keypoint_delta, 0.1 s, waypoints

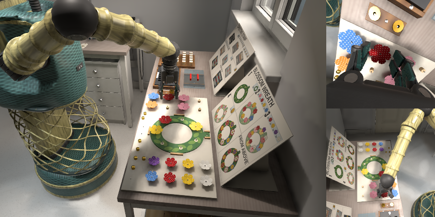R 33 644 948, 0 100 0, 100 0 4, 63. Camera 694, 0 61 79, 100 0 0

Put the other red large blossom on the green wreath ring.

R500504501500499498500500497
